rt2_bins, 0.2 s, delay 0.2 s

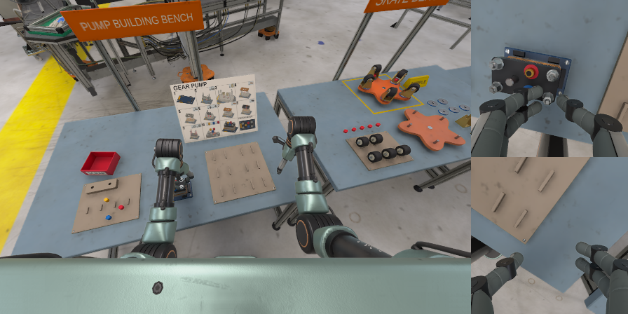R 523 -213 121, 0 0 -100, 81 -59 0, 69, tips 0 -44 146, 12 43 147, -12 43 146. L 446 231 93, -4 10 -99, 35 -93 -10, 18, tips 0 18 146, 12 -17 146, -12 -17 147. Base. Head 0 56. Camera 125 0 777, 55 0 -83, 0 -100 0

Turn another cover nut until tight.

0 128 128 128 128 128 128 115 128 128 128 128 128 128 128 128 128 128 128 128 128 128 128 220 128 128 128 128 128 128 128 128 128 128 128 128 128 128
